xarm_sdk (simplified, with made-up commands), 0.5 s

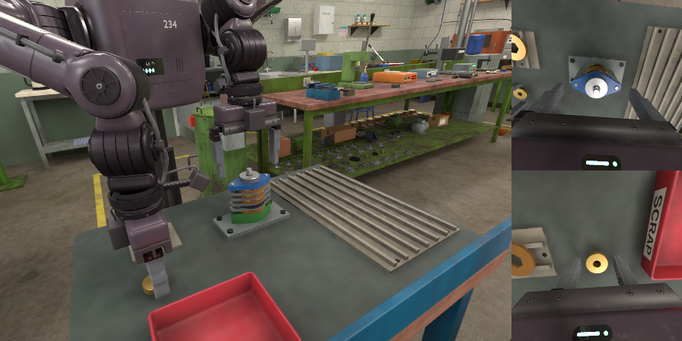R 486 -233 905, 0 0 -100, 98 -21 0, 54. L 450 -2 1012, 0 0 -100, 22 98 0, 110. Base. Camera 844 -336 1219, -68 61 -40, 68 73 -4
right.set_servo_cartesian([485.7, -232.9, 904.6, 179.9, 0.0, 77.7])
right.set_gripper_position(414)
left.set_servo_cartesian([449.7, -2.1, 1012.4, 179.9, 0.0, 167.2])
left.set_gripper_position(850)
base.move(0.0, 0.0, 0.0)

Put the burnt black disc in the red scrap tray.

right.set_servo_cartesian([485.2, -232.7, 959.1, 179.9, 0.0, 77.7])
right.set_gripper_position(568)
left.set_servo_cartesian([450.5, -1.8, 946.1, 179.9, 0.0, 167.2])
base.move(-0.1, 0.0, 0.0)
